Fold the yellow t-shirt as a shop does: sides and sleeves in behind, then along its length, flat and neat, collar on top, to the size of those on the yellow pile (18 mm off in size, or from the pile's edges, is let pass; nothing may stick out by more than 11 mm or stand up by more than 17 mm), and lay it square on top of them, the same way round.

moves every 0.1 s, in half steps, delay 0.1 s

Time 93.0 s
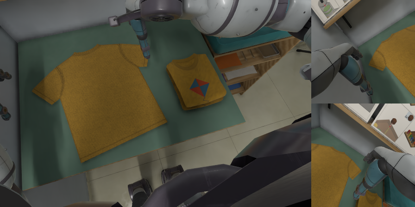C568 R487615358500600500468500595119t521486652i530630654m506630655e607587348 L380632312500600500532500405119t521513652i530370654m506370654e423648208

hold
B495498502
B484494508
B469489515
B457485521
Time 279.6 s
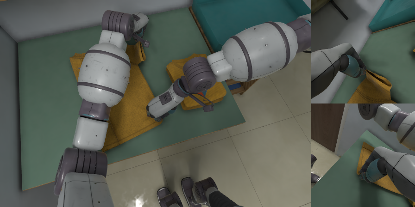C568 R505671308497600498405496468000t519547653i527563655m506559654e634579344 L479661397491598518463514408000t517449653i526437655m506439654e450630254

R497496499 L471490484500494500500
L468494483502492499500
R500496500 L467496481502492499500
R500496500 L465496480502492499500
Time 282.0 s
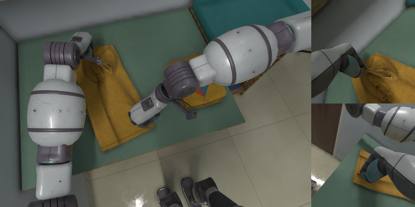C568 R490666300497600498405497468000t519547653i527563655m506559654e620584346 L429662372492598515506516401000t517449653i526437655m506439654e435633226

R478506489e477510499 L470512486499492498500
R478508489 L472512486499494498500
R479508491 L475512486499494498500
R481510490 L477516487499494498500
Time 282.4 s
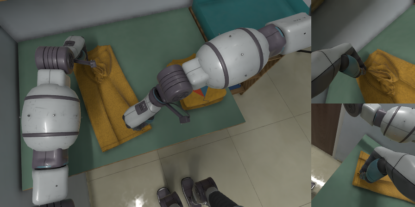C568 R485667297497600498405497468000t519547653i527563655m506559654e613587345 L422664368493599514512515402000t517449653i526437655m506439654e434633222

R481510490 L479514491499494498500
R482510492 L480510492499494498500
R485508492 L482510492499496498500
R486508491 L485512492497496499500
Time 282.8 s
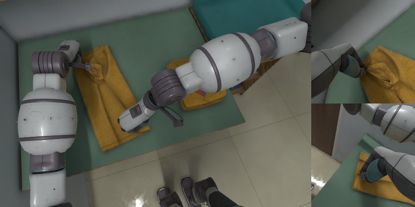C568 R481669296497600498405497468000t519547653i527563655m506559654e610589345 L418667366494599513516514402000t517449653i526437655m506439654e434633221

L491508496
L497502499
hold
R500500500
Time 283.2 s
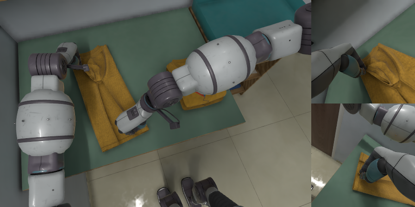C568 R479670295497600498405496468000t519547653i527563655m506559654e608590344 L415668365494599512518513402000t517449653i526437655m506439654e434633221

hold
hold
hold
R497500499 L499502498
R495502498 L497504499
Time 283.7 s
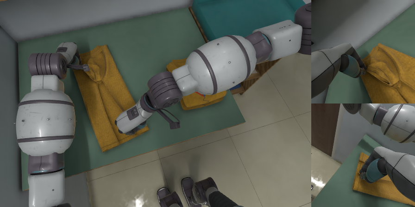C568 R479670294497600498405496468000t519547653i527563655m506559654e608590344 L416668365494599512518513402000t517449653i526437655m506439654e434633221

R494504497 L495506498
R491504496 L494506497
R488504495 L494506497
R488504495 L494506497
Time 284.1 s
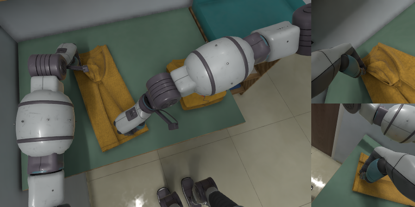C568 R478671294497600498405496468000t519547653i527563655m506559654e607591344 L415669365494599512518513402000t517449653i526437655m506439654e434633220

R490504494 L494508497
R490504494 L494508497
R493504495 L494506497
R494502497 L495504498
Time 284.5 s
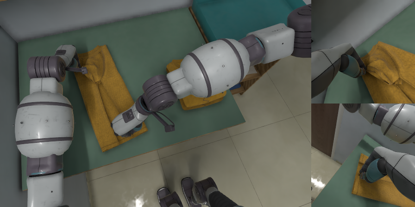C568 R475672292497600498405496468000t519547653i527563655m506559654e604593343 L413671364494599512518513402000t517449653i526437655m506439654e433633219

hold
hold
hold
hold
L499500498500506500500
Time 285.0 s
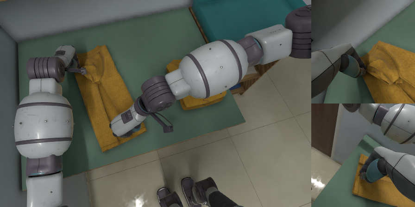C568 R474672292497600498405496468000t519547653i527563655m506559654e603593343 L413671364494599512518513402000t517449653i526437655m506439654e433633219

L500500496500512500500
L500500496498516501500
L500502496498520501500
L499500494498524501500
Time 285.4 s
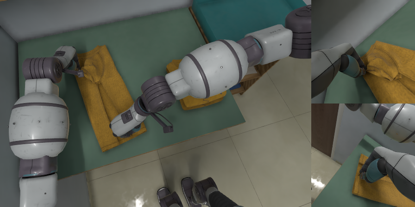C568 R474672292497600498405496468000t519547653i527563655m506559654e603593343 L413672363494599512508512401000t517449653i526437655m506439654e430631218

L499500494498528501500
L499500494496528502500
L499500494496528502500
R500502500 L500500496496528502500
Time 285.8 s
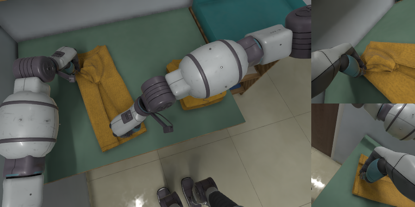C568 R474672292497600498405496468000t519547653i527563655m506559654e603593343 L413672361494599511488510401000t517449653i526437655m506439654e423626218

L500500496498528501500
L499502494498526501500
L500498496498522501500
L500498496498518501500
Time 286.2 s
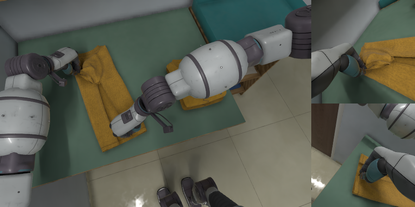C568 R474672292497600498405496468000t519547653i527563655m506559654e603593343 L413672360495599510466508406000t517449653i526437655m506439654e417620220

L500502496497514499500
L499500498497508499500
hold
L500500500500500500500
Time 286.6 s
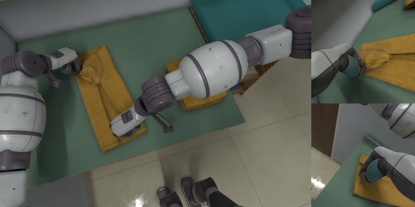C568 R474672292497600498405496468000t519547653i527563655m506559654e603593343 L413672360495599509460507409000t517449653i526437655m506439654e416619221

hold
hold
R495500498t505525490i501482492m500495496 Lt507474490i502519492m500507496
R491500496t504513495i502497499m500505499 Lt506487495i503508497m500498499
R487500493t502494499i500514501m500519501 Lt504507499i500490500m500489500
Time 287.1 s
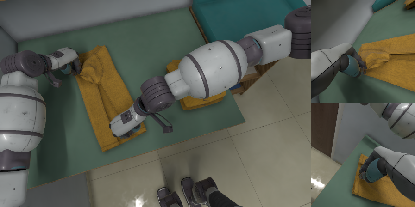C568 R474672292497600498405496468000t521547653i532562655m505560654e603593343 L413672360495599509460507409000t519446653i532440654m506438654e416619221

R487500493t500481500i498523500m500525502 Lt503517501i498475502m499477503
R490500494t501478501i499523499m500520501 L500498500t504517502i500483501m500482502
R492500498t500486501i500515499m500512500 L500496500t501515501i500487500m500490499
R495498498i500505500m500504500 L500496500
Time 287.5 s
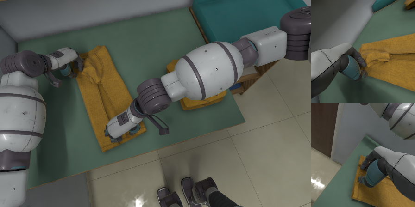C568 R471672291497600498405497468037t521529653i530587655m506586654e600594343 L413671360495599509460507409023t522463653i531421655m506417655e416619221

R496498497500504500500 L500496500
R499490498502510499500 L500494500500498500500m500499500
R502482499502516499500t500501500 L502488499500494500500
R503476501502520499500e512510493 L504482498500494500500
